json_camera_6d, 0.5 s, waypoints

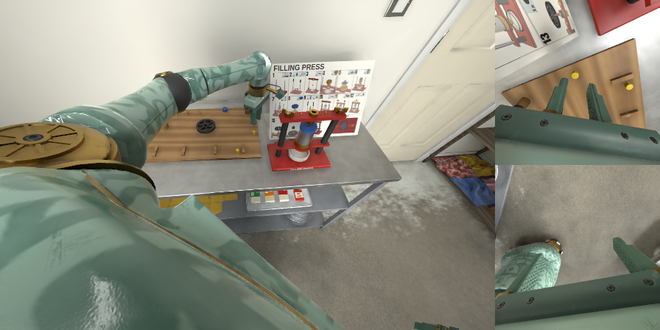R 526 484 437, 0 58 81, 77 52 -37, 110. L 36 -193 699, 0 59 81, -54 68 -49, 32. Base. Head 40 55. Camera 1358, 0 -58 -82
{"right": {"position": [0.526, 0.484, 0.437], "rotation": [0.640, -0.624, 0.448, 0.768, 0.523, -0.369], "gripper": 0.110}, "left": {"position": [0.036, -0.193, 0.699], "rotation": [0.843, 0.436, -0.315, -0.538, 0.683, -0.494], "gripper": 0.032}, "base": [0.000, 0.000, 0.000], "head": [0.695, 0.954]}

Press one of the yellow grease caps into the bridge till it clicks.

{"right": {"position": [0.526, 0.484, 0.437], "rotation": [0.640, -0.625, 0.448, 0.768, 0.523, -0.369], "gripper": 0.110}, "left": {"position": [0.031, -0.179, 0.730], "rotation": [0.923, 0.313, -0.224, -0.385, 0.750, -0.537], "gripper": 0.032}, "base": [0.000, 0.000, 0.000], "head": [0.695, 0.954]}
